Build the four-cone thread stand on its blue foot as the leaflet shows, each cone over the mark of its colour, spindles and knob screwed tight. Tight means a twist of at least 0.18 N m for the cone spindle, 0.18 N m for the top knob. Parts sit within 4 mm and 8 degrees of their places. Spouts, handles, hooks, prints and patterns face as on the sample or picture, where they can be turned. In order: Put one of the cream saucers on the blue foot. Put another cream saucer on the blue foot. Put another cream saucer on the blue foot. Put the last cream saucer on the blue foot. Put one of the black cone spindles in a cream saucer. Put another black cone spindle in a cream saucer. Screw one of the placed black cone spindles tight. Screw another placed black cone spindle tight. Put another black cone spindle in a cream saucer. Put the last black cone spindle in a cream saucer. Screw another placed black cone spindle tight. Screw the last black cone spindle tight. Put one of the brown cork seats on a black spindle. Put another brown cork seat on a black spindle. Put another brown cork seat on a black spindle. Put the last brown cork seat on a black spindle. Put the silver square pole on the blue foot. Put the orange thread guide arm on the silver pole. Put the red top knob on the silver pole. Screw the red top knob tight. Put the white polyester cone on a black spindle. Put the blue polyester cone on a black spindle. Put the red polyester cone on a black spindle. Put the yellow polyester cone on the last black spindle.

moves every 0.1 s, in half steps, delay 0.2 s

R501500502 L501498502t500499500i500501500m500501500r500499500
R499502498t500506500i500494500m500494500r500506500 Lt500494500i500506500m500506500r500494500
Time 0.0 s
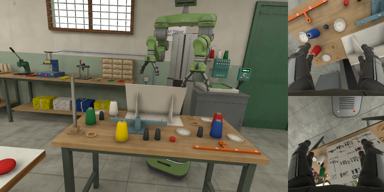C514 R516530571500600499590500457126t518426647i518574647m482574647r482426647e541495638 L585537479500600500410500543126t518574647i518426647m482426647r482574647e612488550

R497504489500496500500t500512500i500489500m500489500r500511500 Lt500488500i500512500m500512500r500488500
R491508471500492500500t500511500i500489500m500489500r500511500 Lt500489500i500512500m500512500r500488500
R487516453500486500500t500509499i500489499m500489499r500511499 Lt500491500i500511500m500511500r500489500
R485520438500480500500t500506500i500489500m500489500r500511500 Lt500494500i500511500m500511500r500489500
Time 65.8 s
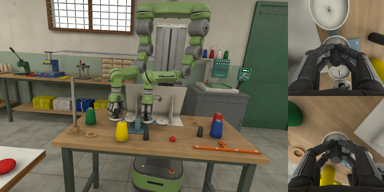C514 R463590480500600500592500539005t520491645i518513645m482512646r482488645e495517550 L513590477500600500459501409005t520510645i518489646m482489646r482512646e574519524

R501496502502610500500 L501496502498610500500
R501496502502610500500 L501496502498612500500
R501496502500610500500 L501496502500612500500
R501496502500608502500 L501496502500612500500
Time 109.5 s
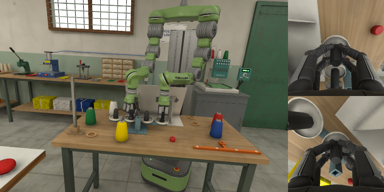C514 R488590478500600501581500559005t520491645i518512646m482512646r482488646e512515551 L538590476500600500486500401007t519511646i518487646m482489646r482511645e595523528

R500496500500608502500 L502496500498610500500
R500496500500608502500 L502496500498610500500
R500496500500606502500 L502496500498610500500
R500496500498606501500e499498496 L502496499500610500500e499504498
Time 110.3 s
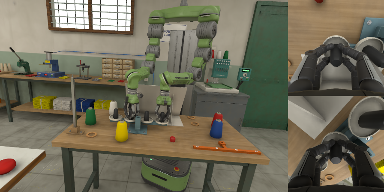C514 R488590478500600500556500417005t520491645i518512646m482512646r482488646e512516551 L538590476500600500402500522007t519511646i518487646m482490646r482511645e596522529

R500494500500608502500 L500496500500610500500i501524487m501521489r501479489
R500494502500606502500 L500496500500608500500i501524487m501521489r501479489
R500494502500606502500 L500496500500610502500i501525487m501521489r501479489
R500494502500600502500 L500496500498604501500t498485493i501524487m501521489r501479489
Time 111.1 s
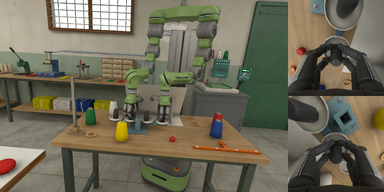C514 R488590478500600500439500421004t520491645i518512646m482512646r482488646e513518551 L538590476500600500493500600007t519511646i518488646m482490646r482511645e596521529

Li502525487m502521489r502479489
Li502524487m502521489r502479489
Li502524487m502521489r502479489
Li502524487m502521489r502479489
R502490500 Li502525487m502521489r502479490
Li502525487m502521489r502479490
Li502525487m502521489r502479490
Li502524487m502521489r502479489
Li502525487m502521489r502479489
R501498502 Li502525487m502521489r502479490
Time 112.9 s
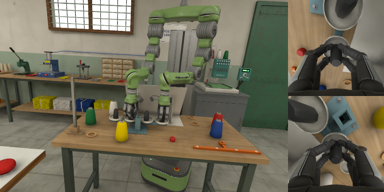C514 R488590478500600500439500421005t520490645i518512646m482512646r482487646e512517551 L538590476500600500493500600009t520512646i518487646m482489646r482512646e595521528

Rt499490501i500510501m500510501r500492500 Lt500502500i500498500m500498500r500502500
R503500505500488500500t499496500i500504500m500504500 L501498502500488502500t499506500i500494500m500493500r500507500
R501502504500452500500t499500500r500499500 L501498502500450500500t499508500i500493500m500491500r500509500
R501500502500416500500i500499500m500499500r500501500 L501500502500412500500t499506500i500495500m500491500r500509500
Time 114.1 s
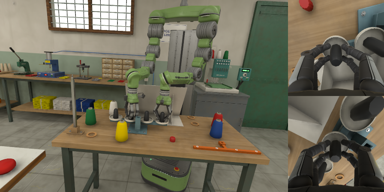C514 R488589478499600500565500424026t518479647i518521647m482521647r482479647e513516551 L538589476500600500400500510026t518521646i518479647m482479646r482521646e595522528

R501500502500392500500 L500498502500390500500
R503498503500392500500 L501498502500392500500
R502496500500392500500 L501500502500390500500
R501498502500394500500 L501498502500390500500
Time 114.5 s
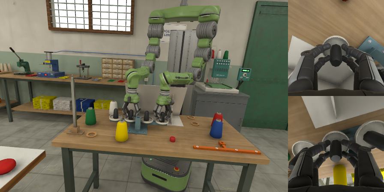C514 R488589478500600500599500490026t518479647i518521647m482521647r482479647e512515551 L538589476500600500422500437026t518521646i518479647m482479646r482521646e595523528

R501498502500394500500 L501498502500390500500
R501500502500394500500 L501498502500392500500
R502498500500392500500 L500498500500390502500
R500498500500392500500 L500500500500390500500
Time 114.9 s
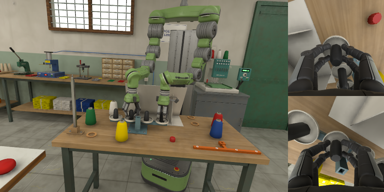C514 R488589478500600500585500553026t518479647i518521647m482521647r482479647e512515551 L538589476500600500479500402026t518521646i518479647m482479646r482521646e596523529

R500498502500392500500 L502500500502390500500
R501498502500394500500 L501498502502390500500
R501498502500394500500 L501498502500392502500
R501498502500394500500 L502498500500392500500
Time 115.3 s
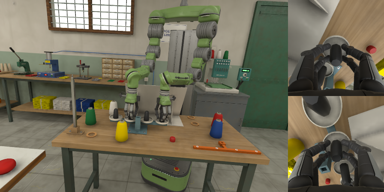C514 R488589478500600500514500599026t518479647i518521647m482521647r482479647e512513551 L538590476500600500562500422026t518521646i518479647m482479646r482521646e596524528

R501500502500392500500 L502498500500390500500
R500498500500392500500 L500498500500390500500
R501498502500392500500 L500500502502390500500
R501498502500394500500 L501500502501390502500
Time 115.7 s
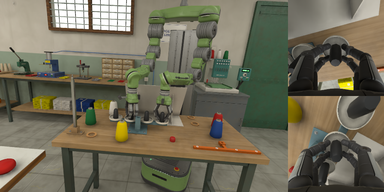C514 R488589478500600500442500582026t518479647i518521647m482521647r482479647e512512550 L538589476500600499599500488026t518521646i518479647m482479646r482521646e596525529

R501500502500392500500 L501498502500390502500
R502498500500402500500 L501498502500400500500
R501498502500440500500 L501498502500438500500
R501498502500476500500 L501500502500476500500
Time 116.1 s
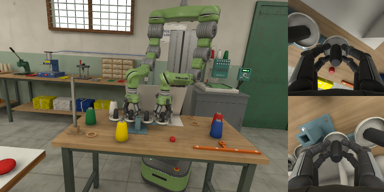C514 R488589478499600500402499520026t518479647i518521647m482521647r482479647e512511550 L538589476499600499580501560026t518521646i518479647m482479646r482521646e596525529

hold
hold
hold
hold
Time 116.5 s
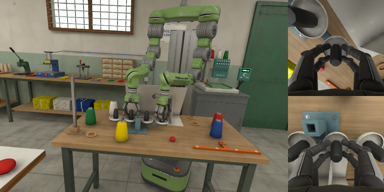C514 R488589478499600500400499502026t518479647i518521647m482521647r482479647e512511550 L538590476500600500567501574026t518521646i518479647m482479646r482521646e596525529

R500500502
R500502502
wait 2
Rt500501500m500499500r500501500 Lr500501500
Rt500506500i500495500m500495500r500505500 Lt500496500i500505500m500504500r500497500
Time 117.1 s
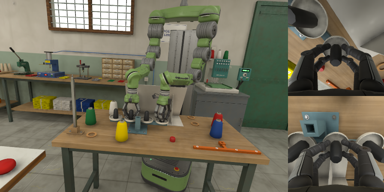C514 R488590478499600500400499502026t518479647i518521647m482521647r482479647e512511550 L538590476500600500567501574026t518521646i518479647m482479646r482521646e596525529

R501498502500502500500
Rt500506500i500495500m500495500r500505500 Lt500496500i500505500
Rt500506500i500495500m500495500r500505500 L502498500500502500500t500496500i500505500m500504500r500497501
R502500500500502500500t500501500i500495500m500495500r500505500 Lt500496500i500505500m500504500r500497501
R502500500500508500500i500495500m500498500r500505500 L502498500500510500500t500496500i500502500m500504500r500496500
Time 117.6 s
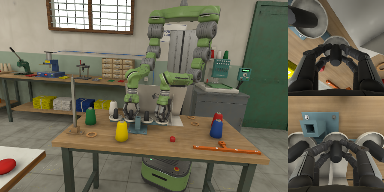C514 R488590478500600500400500503014t518485647i518516647m482516647r482484647e512511550 L538590476500600500568500573016t518516646i518484647m482483646r482518646e596525529

R501500502500544500500t500503499i500499499m500498499r500502499 L500498502500546500500t500501500i500500499m500504501r500495500
R501500502500586500500t500510497i500491496m500489496r500510496 L501498502500586500500m500501500r500495500
R501498502500608500500t500516493i500483491m500479490r500518491 L502498500500610500500m500499500r500495500
R501498502500612502500t500519491i500476488m500474487r500524488 L501500502500616500500t500495498i500506498m500505498r500496498
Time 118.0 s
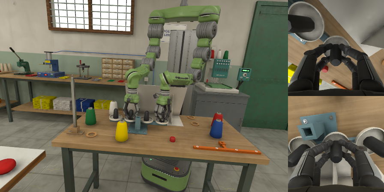C514 R488590478500600500403500523012t518486647i518514647m482515647r482486647e512511550 L538589476500600500582500558014t518515647i518485647m482486647r482515647e596525529

R501498502500612502500t500517492r500522489 L500500502498616500500t500488496i500516494m500515494r500487494
R501496502500614502500 L501498504498616500500t500483493i500524489m500523489r500479489
R501496502498614500500 L501498502498616500500t500484493i500525489m500523489r500478489
R502496500498612501500t499515493m500477489r500522489 L501498502500616500500i500523489
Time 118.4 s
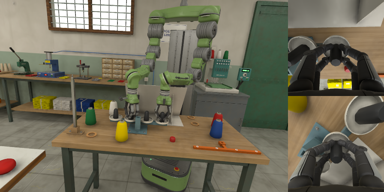C514 R488590478500600500448499585006t519490646i518512645m482512646r482489646e512513551 L538590476500600500598500480010t519513646i518486646m482489646r482511646e596524529

R502496500500612502500 L503498503500614500500m500521489
R502496500500612502500 L503498503498616500500
R501496502500612500500 L504498501498616500500
R501496502500612500500 L504496501498616500500
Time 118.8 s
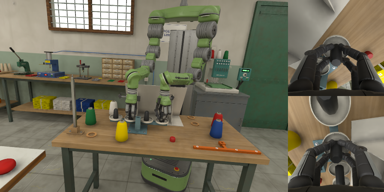C514 R488590478500600500534500594005t519490646i518512646m482512646r482489646e512514551 L538590476499600500544500410008t519512646i518487646m482490645r482511645e596524529

R502496500500614502500 L504496501498616500500
R502496500500614502500 L504496501498616500500
R502496500500612502500 L504496501498614500500
R502496500500612502500 L502496500498614500500
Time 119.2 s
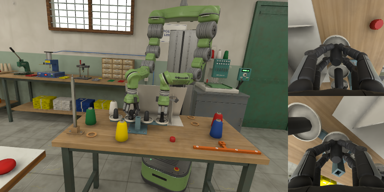C514 R488590478500600500587500549005t519490646i518512646m482512646r482488646e512515551 L538590476500600500473500404008t519512646i518488646m482491645r482511645e596523529

R502496500500612502500 L502496499500616500500
R502496500500612500500t499513494i501480491m501479490r501520491 L502496499500616502500
R502496500500612500500t499515493i501478489m501477489r501522489 L502496499498616501500
R502496500500610502500t499510496i501485494m501484493r501515493 L500496498498612501500
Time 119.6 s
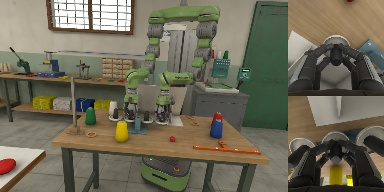C514 R488590478500600500593500464005t519490646i518512646m482512646r482488646e512516551 L538590477500600500407500462008t520511645i518487646m482492645r482510645e595522528

R502496500500590502500i501485493m501484493r501515493 L500496498498592500500
R502496500500568500500t499512494i501483492m501482491r501518492 L500496498500568500500
R502496500500556500500t499514493i501481491m501479490r501520490 L500496498500556502500
R502496500500552500500t499516492i501479489m501477488r501522489 L498496500500552502500
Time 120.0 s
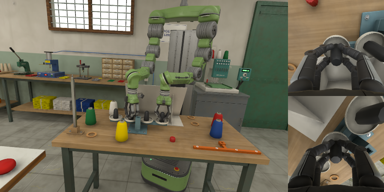C514 R488590478499600500557501418006t519489647i518511646m482512646r482488646e513517551 L539590477500600500402500522008t520511645i518487646m482492645r482510645e596521529

R502496500498540501500i501479489m501477489r501522489 L498496500498540501500
R502496500498528500500i501479489m501477489r501522489 L498496500498528500500
R502496500500522500500t500516492 L498496500500520500500
R501498502500500500500 L501498502500500500500
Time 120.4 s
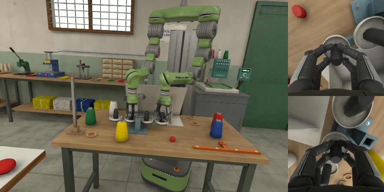C514 R488590478499600500528500404005t519489646i518511646m482512646r482488646e513517551 L539590477500600500415500553007t521510645i518487646m482494645r482509645e596521529

hold
hold
hold
hold
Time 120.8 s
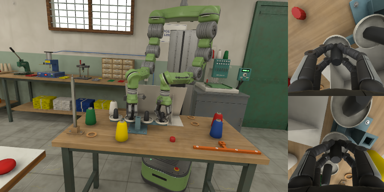C514 R488590478500600500528500404005t520490646i518511646m482511646r482488646e513517551 L539590477500600500415500553007t521510645i518487646m482494645r482508645e596521529

L500498502500504500500i500522490m500516491r500483491
L500498502500520500500t497492496i500516493m500510494r500489494
L500498502500540500500t497491496i500517493m500512494r500488494
L500498500500552500500t497489495i500520491m500514492r500485492
L500498502500552500500t497488494i500522490m500516491r500483491
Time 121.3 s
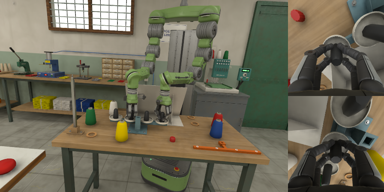C514 R488590478499600500528500404005t520490646i518511646m482511646r482488646e513517551 L539590477500600500423500564008t521510645i518486646m482494645r482509645e596521529

L500498502500540502500t497487494i500524489m500516491r500482491
L500498502500528502500
L500498502500522500500m500515491
L500498502500520500500
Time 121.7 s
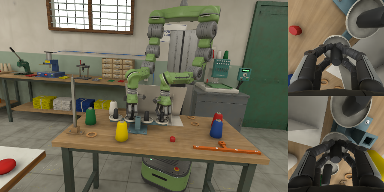C514 R488590478499600500528500404005t520490646i518511646m482511646r482488646e513517552 L539590476500600500443500582005t523507644i518486646m482497644r482508644e596521529

L500496502500520500500
L500496502500520500500
L499496504500520500500
L499496504500520502500
